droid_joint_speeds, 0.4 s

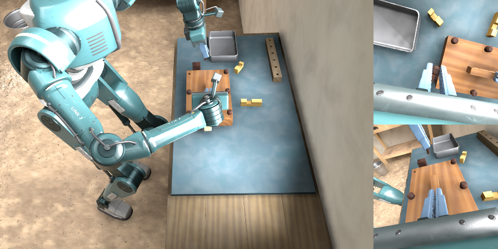R joints 63 28 -72 81 -56 66 -75, 453 25 891, -30 82 -48, 94 34 0, 3. L joints 85 50 -83 129 75 -96 98, 389 180 922, 24 8 -97, 34 -94 1, 15. Torso joints 342. Base. Camera 714 -782 1756, -25 58 -77, 94 34 -5

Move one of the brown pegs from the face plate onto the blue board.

[0.01, 0.01, 0.00, 0.02, 0.00, 0.00, 0.02, 0.94, 0.06, 0.39, -0.01, -0.59, 0.06, 0.27, -0.93, 0.93, -0.009, 0.000, 0.000, 0.000]
